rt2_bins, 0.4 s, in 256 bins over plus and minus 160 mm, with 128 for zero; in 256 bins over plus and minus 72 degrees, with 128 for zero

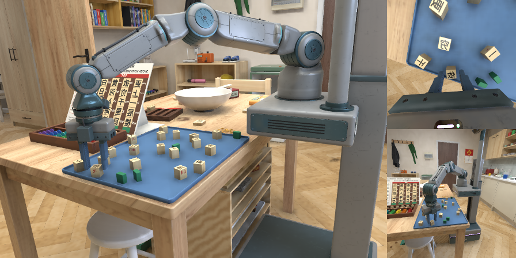R 444 587 39, 1 0 -100, -89 -45 -1, 38. Base. Camera -159 1058 334, 51 -81 -28, -85 -52 -5

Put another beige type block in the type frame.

0 128 128 123 128 128 128 167 128 128 128
